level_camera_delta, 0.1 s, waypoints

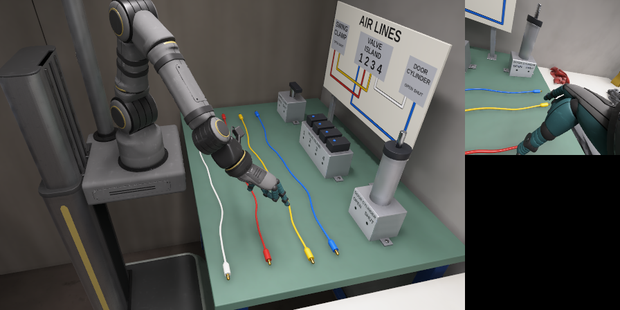R 84 532 584, 18 94 28, 84 0 -54, 61, tips 13 -11 103, 13 89 104, 5 37 63. Base. Camera 655, 0 58 82, 100 0 0

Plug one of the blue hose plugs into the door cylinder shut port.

R530528491437465522499t500500500i501500500m500500500 B500500500
